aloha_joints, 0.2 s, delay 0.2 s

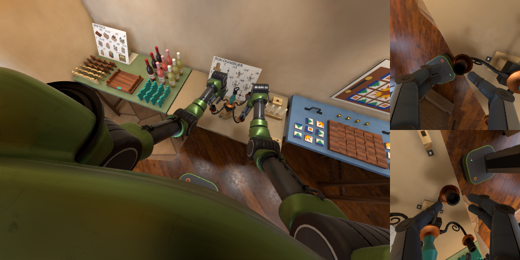R joints -11 36 56 -10 -72 -153, 672 -112 1047, -29 7 -95, -92 24 30, 48, tips 0 -33 145, 12 32 146, -12 32 146. L joints -10 36 57 10 -72 153, 671 115 1049, -24 17 -96, 77 -56 -29, 48, tips 0 33 145, 12 -32 146, -12 -32 147. Torso joints 844. Base. Camera 92 23 1827, 39 16 -91, 38 -92 0
[-0.177, 0.628, 0.996, 0.180, -1.263, 2.669, 0.38, 0.000, 0.033, 0.145, 0.012, -0.032, 0.146, -0.012, -0.032, 0.147, -0.185, 0.637, 0.975, -0.177, -1.251, -2.678, 0.38, 0.000, -0.033, 0.145, 0.012, 0.032, 0.146, -0.012, 0.032, 0.146, 0.844, 0.000, 0.000, 0.000]

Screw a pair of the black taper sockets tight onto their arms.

[-0.179, 0.638, 0.899, 0.181, -1.172, 2.653, 0.32, 0.000, 0.030, 0.145, 0.012, -0.030, 0.146, -0.012, -0.030, 0.147, -0.188, 0.638, 0.896, -0.186, -1.179, -2.650, 0.32, 0.000, -0.030, 0.145, 0.012, 0.030, 0.146, -0.012, 0.030, 0.146, 0.844, 0.000, 0.000, 0.000]
